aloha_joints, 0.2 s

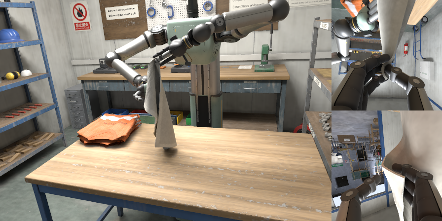R joints 64 47 -108 118 39 -32 -34, 602 -35 1098, 84 53 -13, -53 85 0, 23, tips 0 -21 145, 23 20 147, 0 20 147, -23 19 147. L joints 117 53 -115 112 -16 25 2, 563 33 1279, 19 -87 -46, 98 21 0, 0, tips 0 4 142, 23 -3 144, 0 -13 147, -23 -1 144. Torso joints 847. Base. Camera 1579 657 1449, -81 -48 -33, -49 87 -8
[2.036, 0.933, -2.005, 1.955, -0.275, 0.439, 0.035, 0.00, 0.000, 0.004, 0.142, 0.023, -0.003, 0.144, 0.000, -0.013, 0.147, -0.023, -0.001, 0.144, 1.114, 0.820, -1.888, 2.053, 0.689, -0.560, -0.592, 0.18, 0.000, -0.021, 0.145, 0.023, 0.020, 0.147, 0.000, 0.020, 0.147, -0.023, 0.019, 0.147, 0.847, 0.000, 0.000, 0.000]

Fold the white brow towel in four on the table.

[2.036, 0.934, -2.005, 1.956, -0.275, 0.438, 0.035, 0.00, 0.000, -0.005, 0.137, 0.023, -0.002, 0.144, 0.000, 0.000, 0.142, -0.023, -0.001, 0.144, 1.112, 0.818, -1.888, 2.054, 0.691, -0.562, -0.595, 0.12, 0.000, -0.016, 0.145, 0.023, 0.015, 0.147, 0.000, 0.015, 0.147, -0.023, 0.014, 0.147, 0.847, 0.000, 0.000, 0.000]
